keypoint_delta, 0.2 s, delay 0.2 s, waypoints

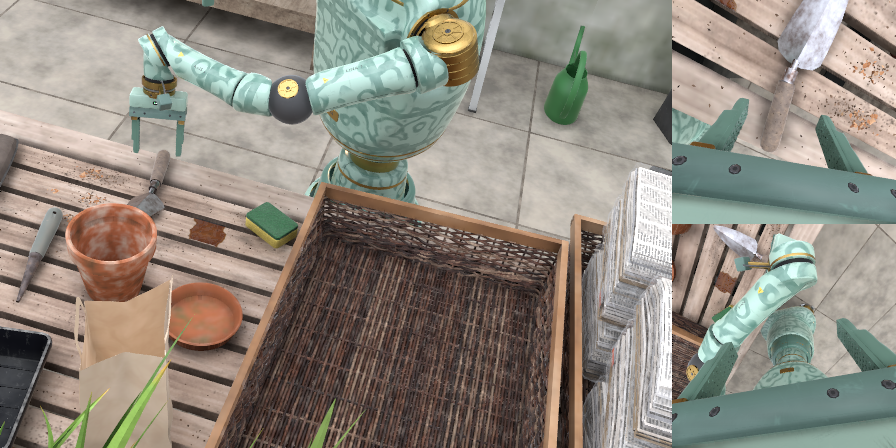R -149 780 1466, 0 100 0, -51 0 86, 110. L -206 1132 1409, 2 97 -26, -100 1 -3, 75. Camera 1217, 10 67 73, 99 -15 0

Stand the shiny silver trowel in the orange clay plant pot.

R501500500 L498502502498500500498502498
